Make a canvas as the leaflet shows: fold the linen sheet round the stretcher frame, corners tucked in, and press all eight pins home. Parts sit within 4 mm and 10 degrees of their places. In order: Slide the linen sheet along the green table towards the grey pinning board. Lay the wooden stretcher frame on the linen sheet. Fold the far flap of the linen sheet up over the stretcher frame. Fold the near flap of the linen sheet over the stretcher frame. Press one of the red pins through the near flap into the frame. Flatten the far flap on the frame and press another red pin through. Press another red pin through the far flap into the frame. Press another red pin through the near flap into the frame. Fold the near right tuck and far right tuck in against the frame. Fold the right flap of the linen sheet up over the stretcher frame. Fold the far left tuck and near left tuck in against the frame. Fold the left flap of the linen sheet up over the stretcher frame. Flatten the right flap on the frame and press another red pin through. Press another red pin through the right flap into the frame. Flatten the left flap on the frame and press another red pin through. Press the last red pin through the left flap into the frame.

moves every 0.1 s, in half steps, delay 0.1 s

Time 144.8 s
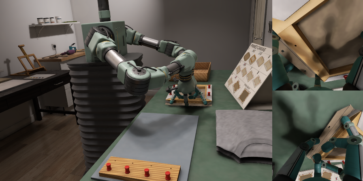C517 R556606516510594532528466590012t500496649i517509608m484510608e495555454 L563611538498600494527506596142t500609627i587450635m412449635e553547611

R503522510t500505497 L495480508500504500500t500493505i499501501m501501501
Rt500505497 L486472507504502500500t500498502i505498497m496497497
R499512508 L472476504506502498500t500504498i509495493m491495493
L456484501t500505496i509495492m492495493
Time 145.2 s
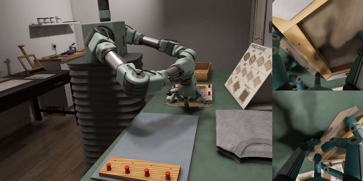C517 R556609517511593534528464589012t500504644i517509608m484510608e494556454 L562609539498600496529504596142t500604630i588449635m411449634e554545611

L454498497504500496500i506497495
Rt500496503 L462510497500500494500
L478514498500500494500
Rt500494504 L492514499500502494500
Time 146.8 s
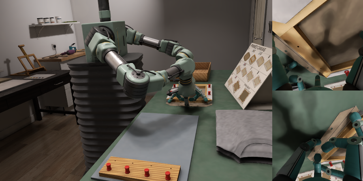C517 R557608518511593535527464589011t500503645i517509608m484510608e494556454 L563610540506600492531506595142t500608627i596445628m406446630e554547615

Rt500485507 L500512504486500505500
L498516504486500505500t500501500
R498496500492500505500t500484507 L498520504486500505500
R502482498484500507500
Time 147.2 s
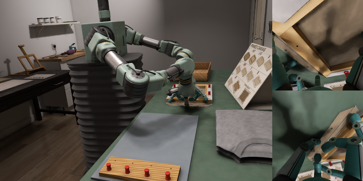C517 R557608518512593535527463589011t500502646i517509608m484510608e494556454 L563610540505599488531510595142t500609627i596445628m406446630e554548617

R523470486480500507500t500484507
R550466472482500507500
R583470460488498507500t500491504
R603476457495498510500t500504499 Lt500499501
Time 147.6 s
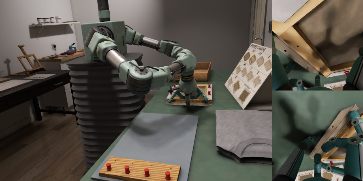C517 R559605515509596528528471591017t500489652i517509608m484510608e499553456 L563610540506599489531509595142t500610626i596445628m406446630e554548616

R610484466499498518500t500511495 Lt500498501
R603492483502496528500t500512494
R590498498502496534500t500508496
R577500507502496534500 Lt500498501
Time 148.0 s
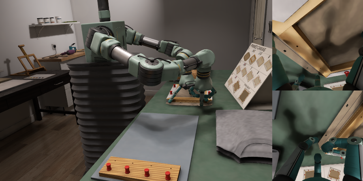C517 R576603509498596527529475592011t500498648i517509608m484510608e516545467 L564610540506599489530508595142t500610627i596445628m406446630e554548616

R567500509502496532500
R551508516502498524500
R538520525501498518500
R514522531
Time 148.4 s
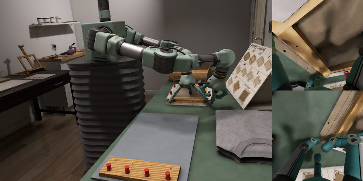C517 R586604511481594528531479593009t500500647i517509608m484510608e529539484 L564610540506599490530508595142t500609627i596445628m406446630e554548616

R494516534
R484508531
R486502529
R494500526
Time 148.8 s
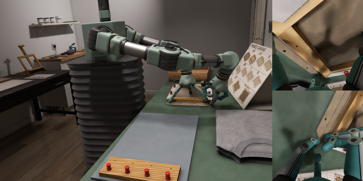C517 R586606515478593528531479593009t500500647i517509608m484510608e530540487 L564610540506599490530508595142t500609627i596445628m406446630e554548616

R502498524
R504500522 Lm497498497
R505500518i501502502
R503500514 Lm495497496
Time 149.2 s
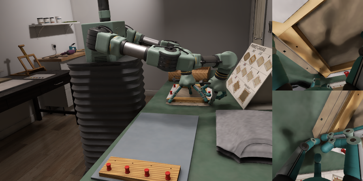C517 R586606519478593528531479593009t500500647i516508607m484510608e531541489 L563610540506599490531508595142t500609627i596445628m407447631e554548616

Lt500499501m495497495
hold
hold
hold
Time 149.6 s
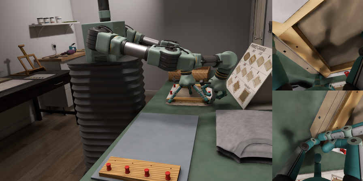C517 R587606520478593528531479593009t500500647i516510608m484510608e531541490 L563610540506599490531508595142t500609627i596445628m405444629e554548616

Ri502500501
R500500504500500504500
R504502506503498510500
R507504508505498514500 L500516506484500507500m498500498
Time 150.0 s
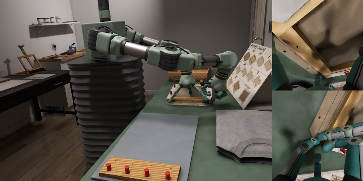C517 R587606520477593528532480593010t500500647i517510608m484510608e531541490 L563610540506599490531508595142t500609627i596445628m404444628e554548616

R509512509i501499501 L500518506489500511500
R505516510i500499500 L500518506493500513500m499500499
R501516508i499500500 L498514506503500512500m500500499
Ri499500499 L501508508509500509500t500498502m499500500
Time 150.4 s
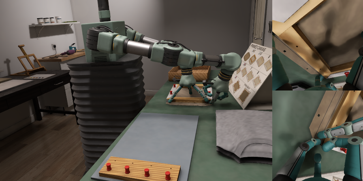C517 R588607520472591530532479592012t500503645i518510609m484510608e536539502 L563611540504600491530507595142t500609627i596445628m405445629e554548615

R496512504498498500500t500496503 L501504510511498507500m499499499
Rt500494504 L503498512510498505500
L505496516
Rt500491505 L505496514
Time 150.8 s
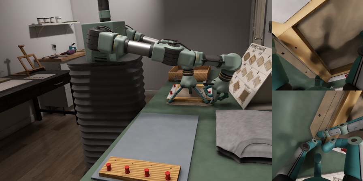C517 R589608520471591530532479593013t500505644i517510608m484510608e537538505 L564611542500600499530501596142t500608629i596445628m404445628e554545612

Rt500490506 L505498510496498502500t500501499
Rt500489506 L502502506492500503500
Rt500489506 L500506504488500503500
Rt500488507 L500510502486500503500t500501499i499500500
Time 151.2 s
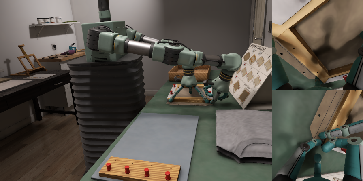C517 R589608521472591530531479593012t500504644i517510608m484510608e537538505 L564611543499600497529503596142t500609627i596445628m404444628e554546614

Rt500487507 L500514502486500505500
R492504499 L500518502488500505500
R489490491498500498500t500486508 L500520504488500505500
R484478479498502494500t500485508 L498520504i503499498
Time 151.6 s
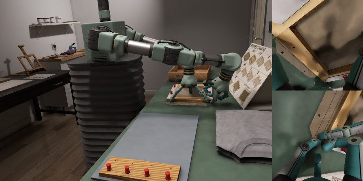C517 R589608521472591530531479593012t500504644i517510608m484510608e537538505 L564611542499600495528506596142t500610627i593446630m404444628e554547615

R474472468495502486500t500485507
R467472460494504478500t500489505
R457474463494504472500t500493503 Lt500499501
R446478472496504466500t500506497
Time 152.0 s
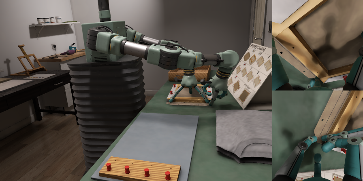C517 R586604516479594528531479593017t500489652i517510608m484510608e531539489 L565612542499600496528504596142t500610626i596445628m404444628e554547614

R434484481495506462500t500510495 Lt500498501
R419490488495506460500t500510495e392546385
R404496499495506462500t500506497
R389506514 Lt500498501
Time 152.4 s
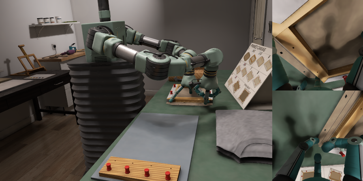C517 R575603512501597525529476593010t500499647i517510608m484510608e512546464 L565611543499600496528504596142t500610627i596445628m404444628e554547615

R386512528499500484500
R400516533
R426512527 Lt500498501
R455508519
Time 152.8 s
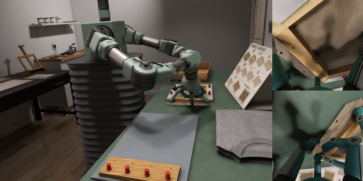C517 R561604515508597524527474593010t500500647i517510608m484510608e503550457 L565611543499600496528504596142t500609627i596445628m404444628e554546615

hold
hold
hold
hold
R502510504
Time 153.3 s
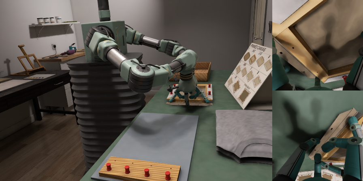C517 R557605517508597525527474593010t500500647i517510608m484510608e500552456 L565612543499600496528504596142t500609627i596445628m404444628e554546614

R504520506
R507520512
R507512516
R507504520
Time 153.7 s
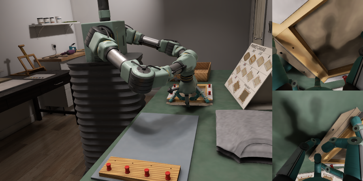C517 R557608517508597525527474593011t500501646i517510608m484510608e500553457 L565612543499600496528504596142t500609627i596445628m404444628e554546614

R505502520t500498501
R503496518
R503492516500498500500t500499501 Lt500498501
R503488514 Lt500497502
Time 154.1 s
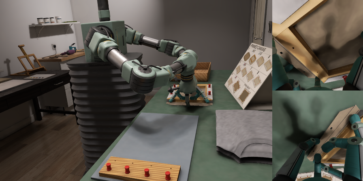C517 R558607519508597525527474593011t500499647i517510608m484510608e502553458 L565612543499600496528504596142t500609627i596445628m404444628e554546615

R503486514
R503484514
R503482514t500504498
R503480518t500506498 L496516502
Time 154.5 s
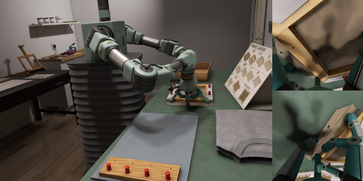C517 R558605520507597525527474593013t500495649i517510608m484510608e503552459 L565612543499600496528504596142t500609627i596445628m404444628e554546615

R505480520t500507497 L496516502484502507500
R506480524t500509496 L496514502482502507500
R506482526
R508486530t500511495
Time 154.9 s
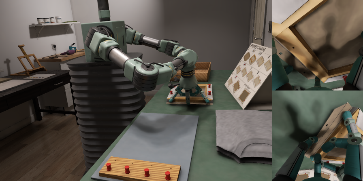C517 R559602522507597524527475593014t500493651i517510608m484510608e505551459 L565611543499600495528505596142t500610627i596445628m404444628e554547615

R506490526t500513493
R500492506t500515492
R493494482t500516492
R490508467t500512493 L496516500484502505500
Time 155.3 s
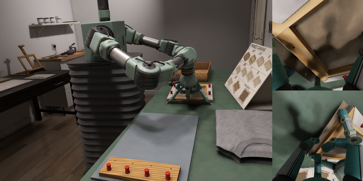C517 R559601524507597524527475593011t500501646i517510608m484510608e506550460 L565611543499600495528505596142t500610627i596445628m404444628e554547615

R487518461
R490518471t500505496
R493514484t500494503 Lt500496503
Rt500491505
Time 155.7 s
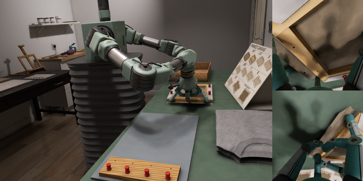C517 R557603518507597525527474593016t500510641i517510608m484510608e502551457 L565611543499600494528506596142t500610627i596445628m404444628e554547615

Rt500491505
hold
R500498502 Lt500495503
R500500502
R500512506
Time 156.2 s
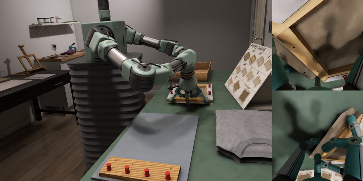C517 R557604518507597525527474593010t500500646i517510608m484510608e501551456 L565611543499600494528506596142t500610627i596445628m404444628e554547615

R503526510
R505528518
R508520528
R510506533
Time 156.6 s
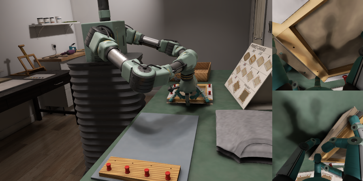C517 R558607519507597525527474593010t500500646i517510608m484510608e501553457 L565611543499600494528506596142t500609627i596445628m404444628e554547615

R509502535
R508500531
R506498528t500498501
R506494522t500498502
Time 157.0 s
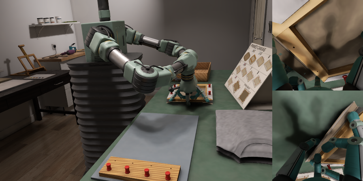C517 R559608523507597525527474593010t500501646i517510608m484510608e504554460 L565611543499600494528506596142t500609627i596445628m404444628e554547615

R503492518
R503490516 L496516498482502507500t500494504
R503488514t500502500
R503488514t500504498 L496514498
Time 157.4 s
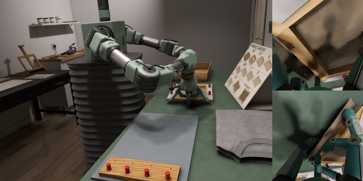C517 R560607525507597525527474593012t500497649i517510608m484510608e505554462 L565611543499600494528506596142t500609627i596445628m404444628e554547616

R503488514t500505498
R503488514 L494514500482504505500
R503488514t500507497 L494512500480504507500
R501490514t500508496 L494502500471504510500
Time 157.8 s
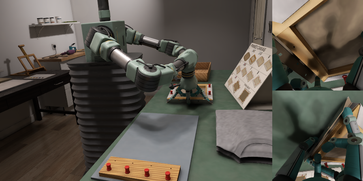C517 R560605526507597525527474593014t500494650i517510608m484510608e507553462 L565611543499600493528507596142t500610627i596445628m404444628e554547616

R501492514t500510495 L496492500459502513500
R501494512 L496480504449502516500
R501494512t500510494 L499474508441502518500
R503496512t500509494 L499472512439502518500
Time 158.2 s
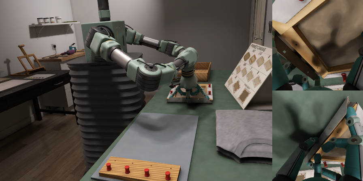C517 R560604527507597524527474593012t500497649i517510608m484510608e507553463 L565608543496599484528517595142t500610626i596445628m404444628e554548622

R503496512t500508495 L499472516437502518500t500493504
R503492512 L501474520437502518500
R501488512 L502476522439502518500t500493504
R501484512t500502499 L499488516451502515500t500494504
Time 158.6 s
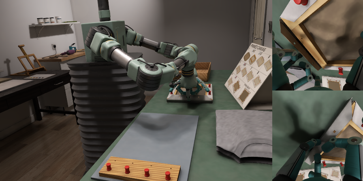C517 R561604528507597525527474593012t500504644i517510608m484510608e508553463 L565601545490592462526540588142t500609627i596445628m404444628e552554635

R503482514
R505484518t500501500
R505488520 Lt500496503
R506492524t500501500
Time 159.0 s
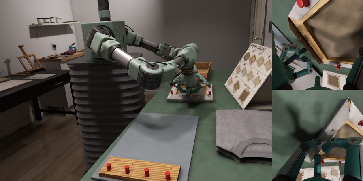C517 R561602530507597525527474593012t500503645i517510608m484510608e509552464 L566597547486585449524553582142t500607628i596445628m404444628e550557642

R506496524t500501500 Lt500497503
R506502524t500500499
R506506522t500501499 Lt500497503
R506512522t500501499 L494518496484504505500t500497503
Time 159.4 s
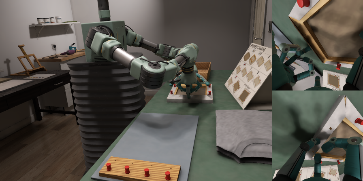C517 R562601533507597525527474593010t500501647i517510608m484510608e511552466 L566597547486585449524553581142t500608627i596445628m404444628e550557642

R505514520
R503516516
R503514510
R500510506t500499501
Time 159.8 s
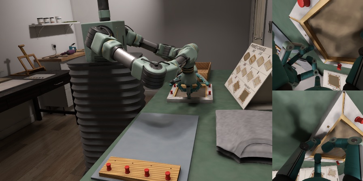C517 R563603536507597525527474593011t500502645i517510608m484510608e513553468 L566597546486585448524553581142t500609627i596445628m404444628e550557642

Rt500498502 Lt500497503
Rt500497502
hold
Rt500496503
Rt500495503
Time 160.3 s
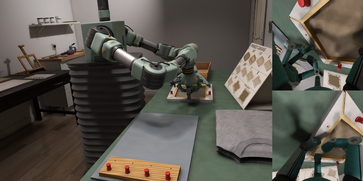C517 R563603535508597525527474593011t500503645i517510608m484510608e513553469 L566597546486584448524554581142t500609627i596445628m404444628e550557642

R500506504
R498496498t500495503
R497486492t500494504 L496516500
R493474480 L496498500
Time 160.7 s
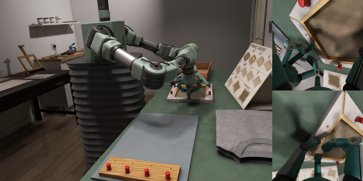C517 R563602536508597525527474593011t500502646i517510608m484510608e513553468 L566597546486584448524554581142t500609627i596445628m404444628e550557642

R490464467 L496476500
R485454453t500496502 L499448508t500497503
R482444447t500497501 L502424522
R481442453 L516422551498500504500t500502498
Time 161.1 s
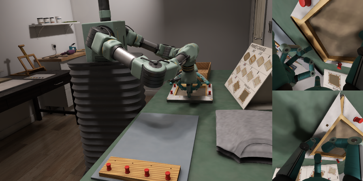C517 R562598532507597525527474593011t500497649i517510608m484510608e511550465 L566595546484583446524556579142t500606630i596445628m404444628e550557643

R485448463t500502498 L528440580509498507500t500503497
R488466479t500504498 L545464603519496511500
R495482488 L554484616523496512500
L559494622527496514500
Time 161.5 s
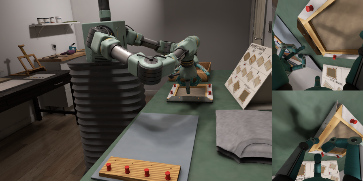C517 R560591525508597525527474593011t500498648i517510608m484510608e508545459 L570585556482583447521556580142t500608627i596445628m404444628e551550650

L559498624527496514500
L559498624529494512500
L557498620529494512500
L547498603525496508500
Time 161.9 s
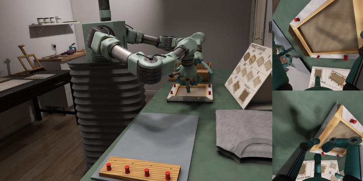C517 R560590524507597525527474593010t500500647i517510608m484510608e508545459 L580585577477589460515544589142t500609627i596445628m404444628e553539658

L538498580519496507500
L521498549512498505500
L510498525
hold
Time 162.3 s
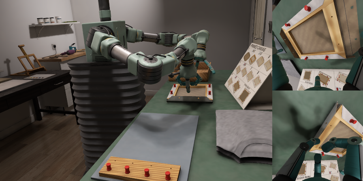C517 R560590524507597525527474593010t500500647i517510608m484510608e508545459 L586585589474591468512536593142t500609627i596445628m404444628e553535660

hold
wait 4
R496496498 L496498498
hold
hold
